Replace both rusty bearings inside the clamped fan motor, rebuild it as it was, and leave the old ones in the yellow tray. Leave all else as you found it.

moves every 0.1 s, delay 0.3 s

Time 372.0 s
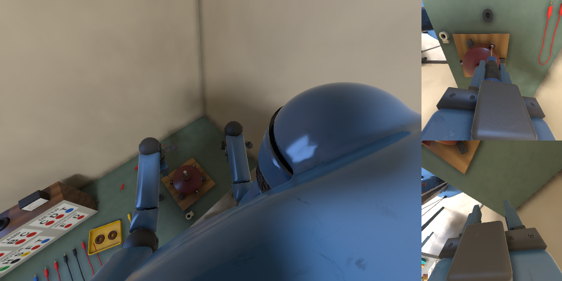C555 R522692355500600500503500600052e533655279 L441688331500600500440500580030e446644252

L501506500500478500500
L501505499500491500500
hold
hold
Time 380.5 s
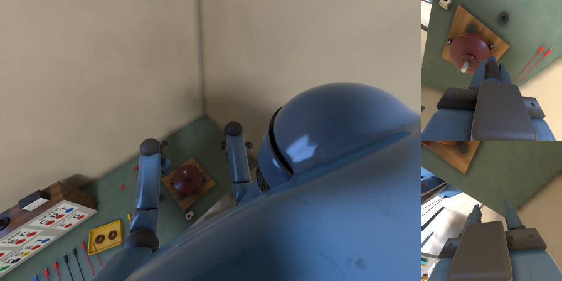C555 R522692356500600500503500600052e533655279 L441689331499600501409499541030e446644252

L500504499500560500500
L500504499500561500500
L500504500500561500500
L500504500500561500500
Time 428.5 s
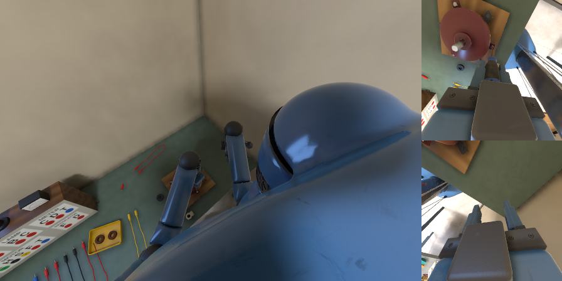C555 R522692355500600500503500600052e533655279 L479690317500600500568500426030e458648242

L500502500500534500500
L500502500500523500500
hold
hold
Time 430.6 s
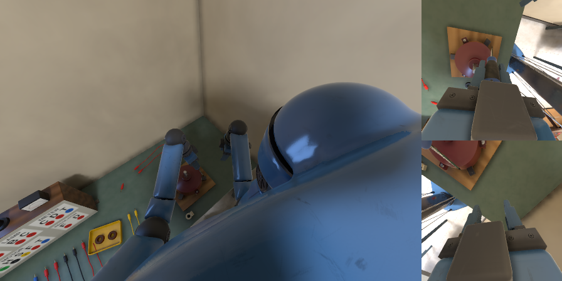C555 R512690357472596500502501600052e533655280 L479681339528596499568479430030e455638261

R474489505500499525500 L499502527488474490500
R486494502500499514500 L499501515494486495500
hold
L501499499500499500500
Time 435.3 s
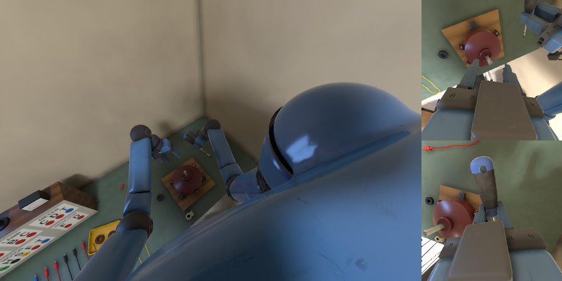C555 R474705382461592510547511587027e526652299 L451680342534594505590466527056e442637263

R496512519493514485500 L474528470497488510500
R498508511496509490500 L472530467496487510500
R499502504498504496500 L470531465496486511500
R501500499 L473529467496488510500
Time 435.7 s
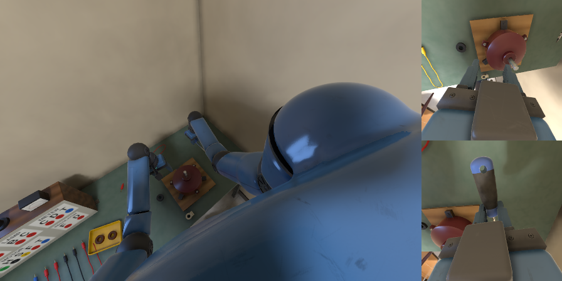C555 R472714394494600503572503569027e512641320 L439693329519598505587481545056e442645249

R501499499500500500500 L479523473497490508500
L487514483498493506500
L494505494
hold
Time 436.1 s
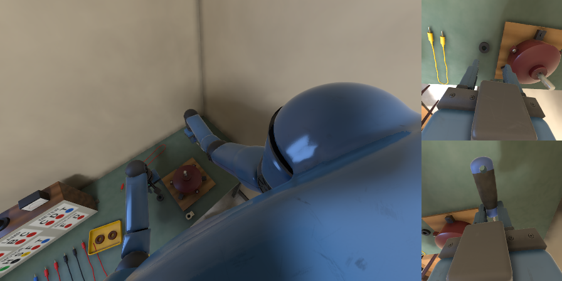C555 R472716396500600500576500565027e507635328 L427706315504600501579496562056e443650237

hold
hold
R500501499 L501502499
R500508499e501510499 L501509499e500509500
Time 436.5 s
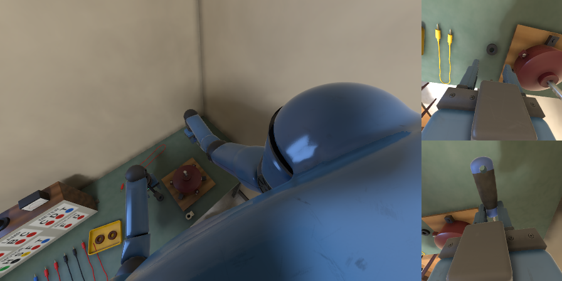C555 R472716396500600500576500565027e507634328 L425708312500600500576500565056e444652233

R500517500e501519499 L500518500e500518501
R500524500e500523500 L500523501e500522501
R500526501e500520501 L500525501e500521500
R500524500e500520501 L500524500e500521500
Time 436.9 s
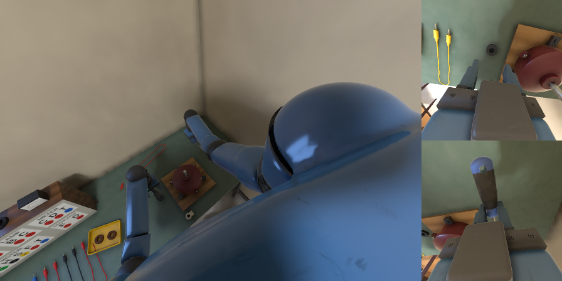C555 R471716396500600500576500565027e506633329 L425709312500600500576500565056e443650234

R500520500e500521500 L500521499e500521500
R500516499e501523498 L500516499e500521500
R500509499e502519497 L500509499e500516500
R500502500
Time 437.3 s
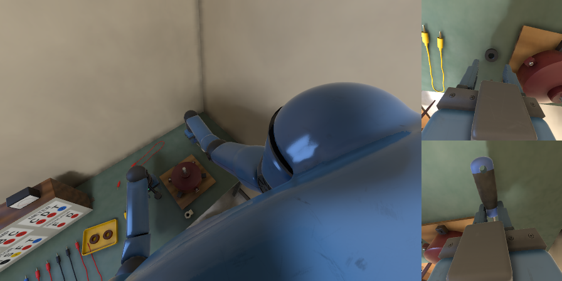C555 R472718396500600500576500565027e507633328 L425710312500600500576500565056e444650233

hold
hold
hold
L500502500
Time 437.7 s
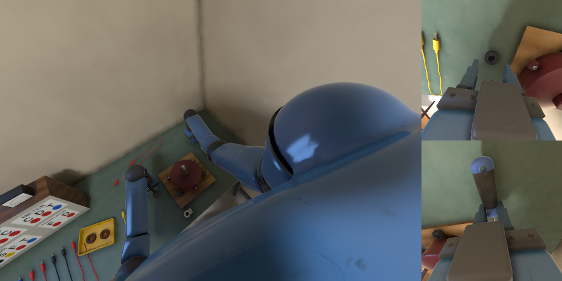C555 R471716396500600500576500565027e507635328 L425708312500600500576500565056e444652234

R501505499 L501511500
R501511499 L501520499
R500512500 L501524499
R500509500 L500523499
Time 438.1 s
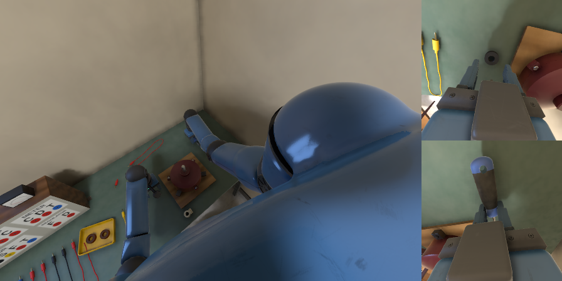C555 R471716396500600500576500565027e507634328 L425709312500600500576500565056e443651234

L500517500
L500510500
L501504500
L501501499
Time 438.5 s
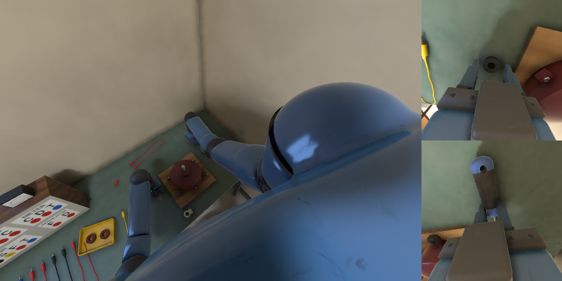C555 R472721396500600500576500565027e506633330 L425719311500600500576500565056e444651234

R500500500 L500500499
R500500500500500500526 L500500500500500499479
L500500500
hold
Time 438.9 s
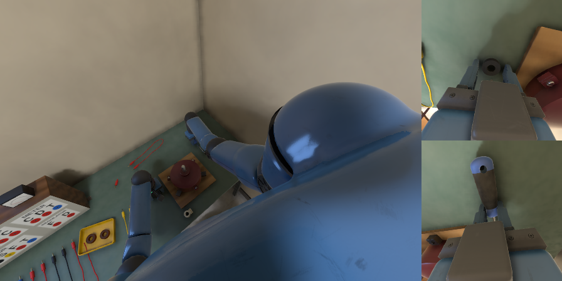C555 R472721396500600500576500565027e506633330 L425721311500600500576500565056e443651234

hold
hold
hold
hold
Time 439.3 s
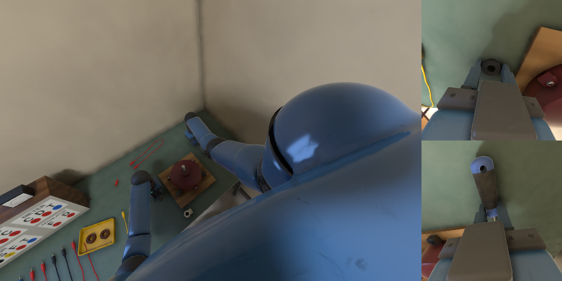C555 R472721396500600500576500565033e506633330 L425721311501600500576499565040e443651234

L500499500500500500495
hold
hold
hold
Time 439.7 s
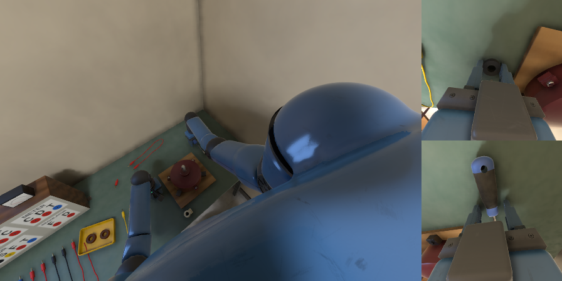C555 R472721396500600500576500565053e506633330 L425721311501600500576499565039e443651234

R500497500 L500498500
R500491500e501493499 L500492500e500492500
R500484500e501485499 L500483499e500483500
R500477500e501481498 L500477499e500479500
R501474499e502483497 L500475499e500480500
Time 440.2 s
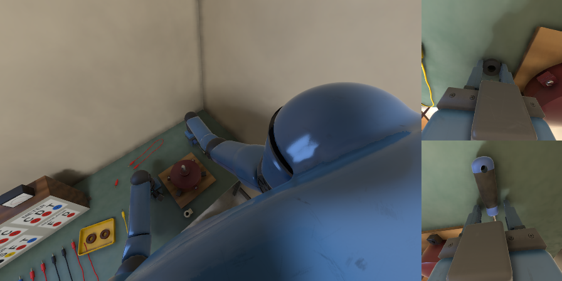C555 R472720396500600500576500565053e506633330 L425721311501600500576499565039e443652234

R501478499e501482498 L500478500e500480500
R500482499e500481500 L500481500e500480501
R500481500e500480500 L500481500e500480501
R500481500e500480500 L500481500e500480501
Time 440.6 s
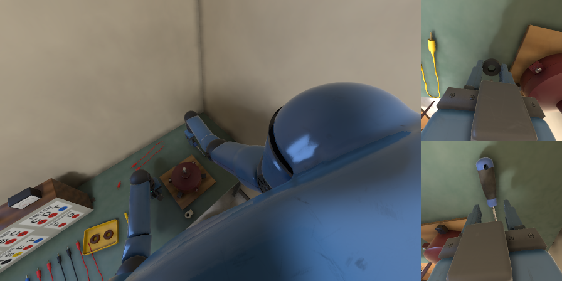C555 R472718396500600500576500565053e506635329 L425719311501600500576499565040e443652234

R500485500e499478502 L500485500e500480501
Re499484503 Le500487501
hold
R500500500
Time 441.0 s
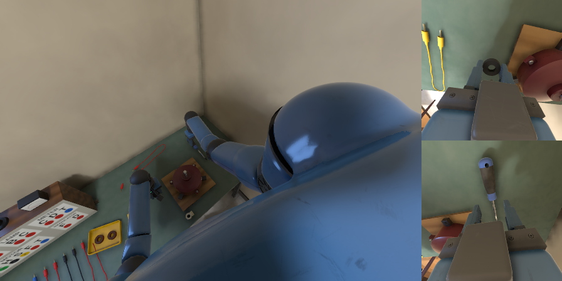C555 R472719396500600500576500565053e506635329 L425720311501600500576499565039e443652234

L500498500
hold
R500498500 L502498500
R500486500 L510493505
